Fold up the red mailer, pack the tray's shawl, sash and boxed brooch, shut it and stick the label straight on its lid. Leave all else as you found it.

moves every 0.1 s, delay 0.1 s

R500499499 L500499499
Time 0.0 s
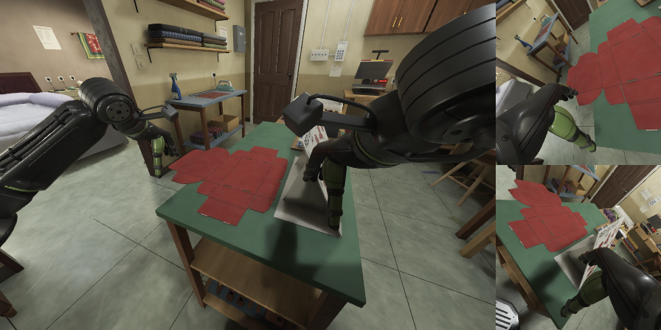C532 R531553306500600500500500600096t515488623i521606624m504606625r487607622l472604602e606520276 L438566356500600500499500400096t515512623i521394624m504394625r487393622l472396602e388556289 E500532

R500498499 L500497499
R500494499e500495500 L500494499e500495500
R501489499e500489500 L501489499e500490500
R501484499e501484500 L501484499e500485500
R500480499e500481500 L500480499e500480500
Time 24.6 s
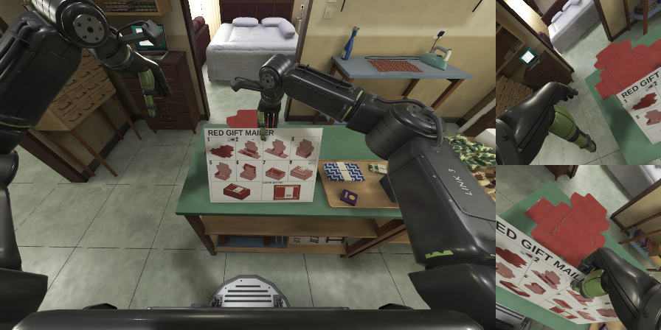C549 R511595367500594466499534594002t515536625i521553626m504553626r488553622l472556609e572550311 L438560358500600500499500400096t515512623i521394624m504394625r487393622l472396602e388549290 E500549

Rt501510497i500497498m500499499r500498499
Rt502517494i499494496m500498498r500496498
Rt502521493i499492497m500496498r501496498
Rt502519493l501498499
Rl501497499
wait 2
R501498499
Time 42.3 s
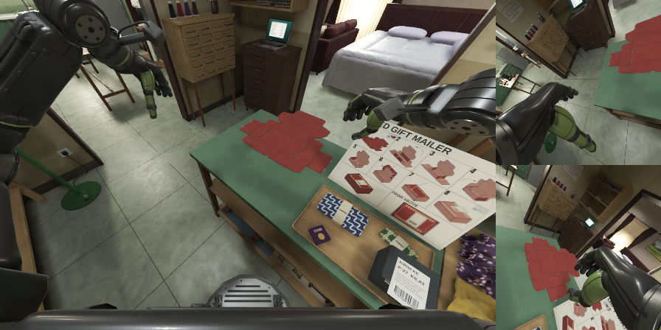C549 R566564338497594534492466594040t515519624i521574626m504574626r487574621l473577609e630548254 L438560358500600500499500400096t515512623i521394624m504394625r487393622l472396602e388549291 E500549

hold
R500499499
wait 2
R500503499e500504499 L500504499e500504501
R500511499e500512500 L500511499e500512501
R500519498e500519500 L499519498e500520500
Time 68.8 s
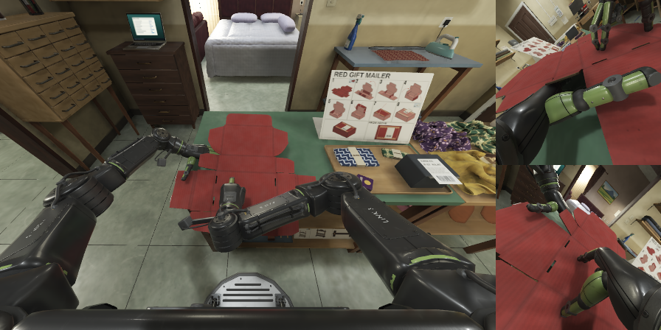C549 R482630322500596529501471596096t515488623i523602626m506608625r490540566l479539560e557590304 L457641365524597501403524494096t622499531i526359600m504347602r482355597l461375583e405584296 E500549

R501500503484500499500 Li501497496
R501502503484500500500t499500500 Li501496494m501499499
R502504503485500500500 Li501496494
R502507502485499500500t500499500 Lm501498498
R502509501485499500500t500499500
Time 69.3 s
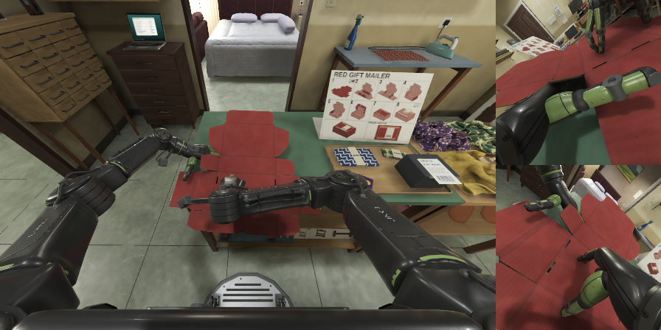C549 R482629323500600507501493600096t515488623i523602626m505606624r490540566l479539560e559589305 L457642365524597501403524494096t622499531i526360601m505346601r482355597l461375583e406584297 E500549

R502510500487500500500 Li502496495
R502509499 Lm499501501
Ri501505498m502498502
R502507497495499501500i501506498 Li502495495
Ri501507498m502498503
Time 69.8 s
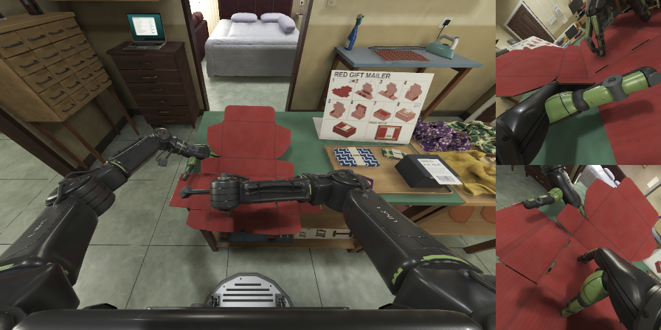C549 R482629324500600499501501600096t515488623i523603625m506606624r490540566l479539560e559589304 L457642365524597501403524494096t622499531i527361603m504346602r482355597l461375583e406584296 E500549

Ri501505498m502498503
Ri500501500 Li501496494
Ri500499501 Li500496494
Rm502499502
L503498499501501496500i501494492
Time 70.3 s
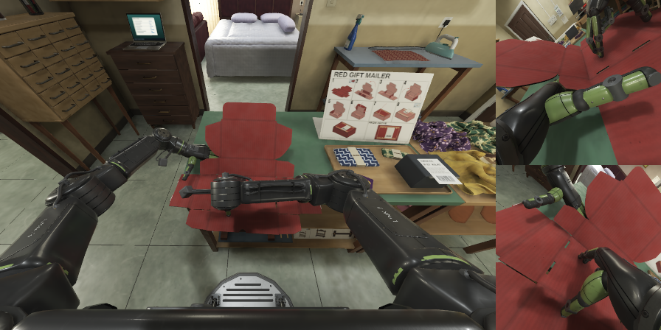C549 R482629324499600499501501600096t515488623i524606624m506606626r490540566l479539560e559589304 L457641365524597501403524493096t622499531i526358598m504346602r482355597l461375583e406584296 E500549

Rm503499501 L505499499502501490500i502493491e502505499
Re502500500 L505500498501500487500i503494492
L505500498501500486500i504498497
L504496493501501488500i504502503
L502490486501501492500i504504506
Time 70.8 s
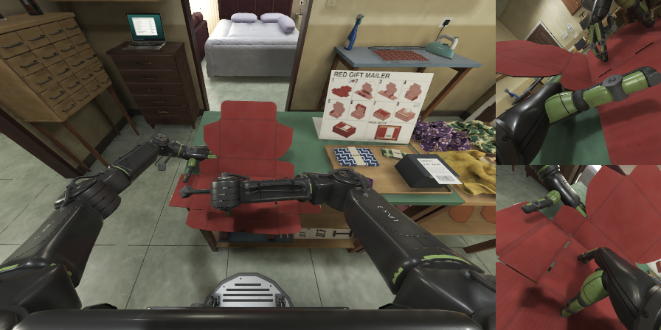C549 R482629324500600499501501600096t515488623i524604625m506606625r490540566l479539560e559588305 L460641365543590502410543494096t622499531i527354593m504346602r482355597l461375583e407588295 E500549

L499487480i504504506
L497487477501500502500i504506507
L496489475500501506500i503503503
L496490475500501508500i502496494
Rm502499501 L496493476500501508500i501496494
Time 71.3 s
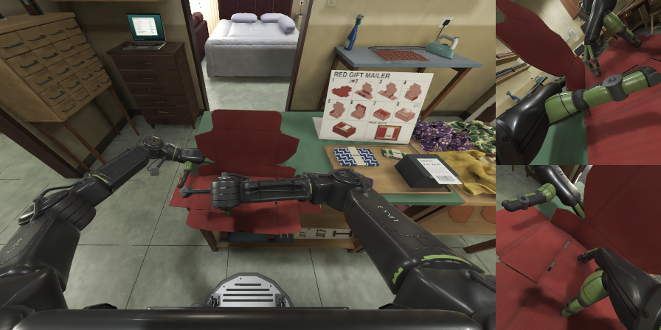C549 R482629324500600499501501600096t515488623i524604625m506606625r490540566l479539560e559588305 L458635354539592502408539494096t622499531i528360601m504346602r482355597l461375583e394586286 E500549

L497495479500501509500i499496494
L499496485500501506500i500495493
Rm502501502 L500498491i503494492
Rm502502502 L501500495501501501500i507496495
L501500497i510501502
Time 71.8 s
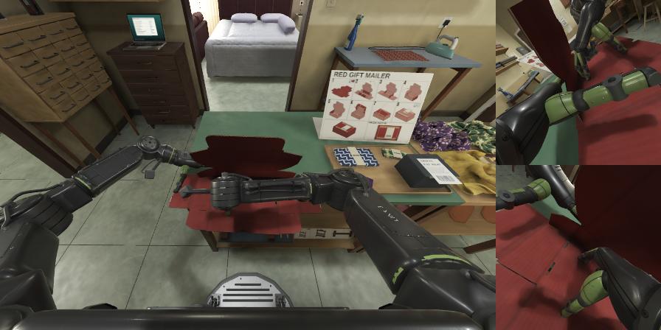C549 R482629324499600499501501600096t515488623i524604625m506605625r490540566l479539560e559588305 L457634349531595501405531493096t622499531i524353591m504346602r482355597l461375583e389583283 E500549

Li511505506
Rm502503501 Li511505506
Li509508508
Rm502503501 Li506509509
Rm502504501 L501505507501502496500i503509509
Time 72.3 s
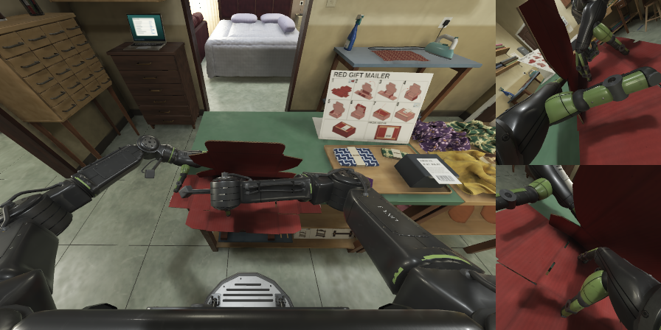C549 R482629324499600499501501600096t515488623i524604625m506605625r490540566l479539560e559588305 L457633349532595502406532492096t622499531i530357597m504346602r482355597l461375583e389583283 E500549

L504510522502502489500i500509508
L505516532502502488500i497507506
L505521534501501492500i495500500e542510529
L503520529501501500500i493494495
Rm502504500 L499518522501500509500i494492492
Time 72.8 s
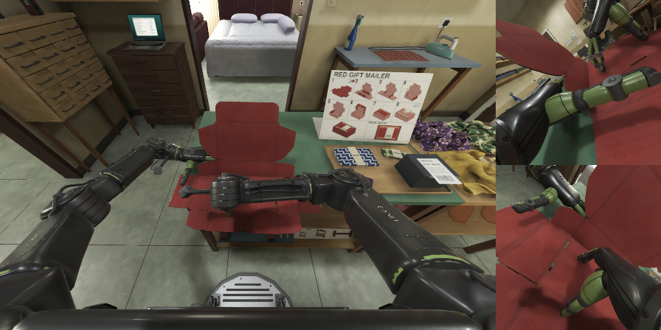C549 R482629324500600499501501600096t515488623i524604625m506605626r490540566l479539560e559588305 L460640364546589502411546494096t622499531i524361602m504346602r482355597l461375583e406588295 E500549

L486511511500497512500i497491489
L469503499499492510500i503495494
L458497492499489508500i505500500
Rm502505500 L457495490499488507500i505503503e461490475
L459496490499488505500i502502503
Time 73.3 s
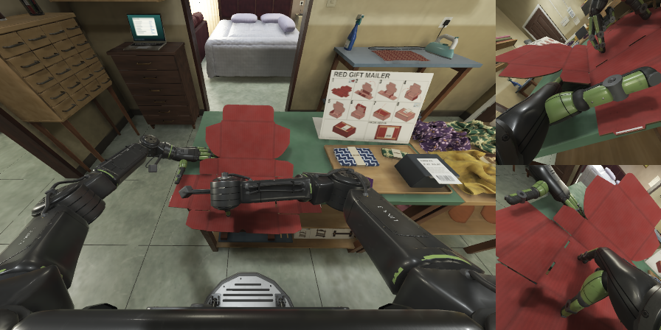C549 R482629324500600499501501600096t515488623i524604625m506606625r490540566l479539560e559588305 L444642364529596506406529481096t622499531i526356595m504346602r482355597l461375583e396585290 E500549

L463499488500489502500
L466501488500489501500
L467502488500488500500i500501501
L475501491500491500500
hold
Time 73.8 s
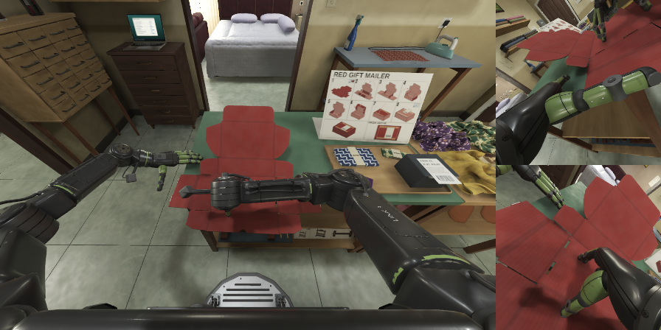C549 R482629324500600499501501600096t515488623i524604625m506606625r490540566l479539560e559588306 L425643359525596511412527462096t622499531i526357597m504346602r482355597l461375583e384583277 E500549

L500499500
Rm502504501
hold
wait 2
L501500501
L501500502
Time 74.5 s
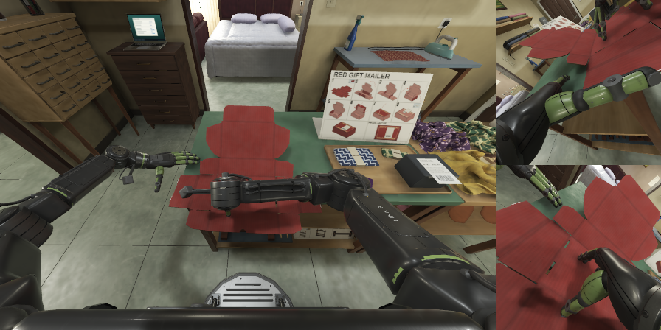C549 R482629324500600499501501600096t515488623i524604625m506606626r490540566l479539560e559588306 L425643359525596511412527462096t622499531i526357597m504346602r482355597l461375583e383583277 E500549

hold
hold
hold
R502505500 L501497500e499495500
R502498500e501493499 L501490500e499488500
R502488500e501485499 L501481500e499482500
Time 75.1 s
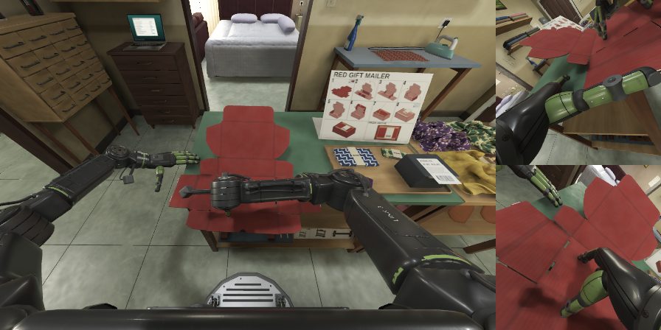C549 R482630323500600498501502600096t515488623i524604625m507608626r490540566l479539560e559588305 L425643359525596511412527462096t622499531i526357597m504346602r482355597l461375583e383581277 E500549

R501477499m500500499e500479500 L501474499e499478499
R501473498m498497499e500477501 L501473498e499477499
R501475498e499478501 L500475498e500478500
R501479499m499498500e499479500 L501479499e501481501
R501483499e500481499 L501483499e503483502
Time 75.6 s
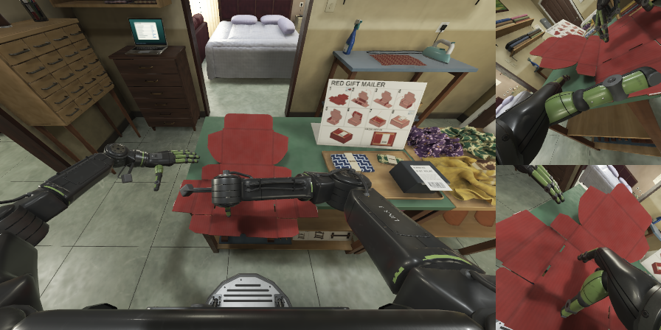C549 R483629323500600495500505600096t515488623i524604625m506607625r490540566l479539560e560587305 L425641358525596511412527462096t622499531i526357597m504346602r482355597l461375583e383580276 E500549

Re500488499 Le504489502
hold
hold
R501498499
hold
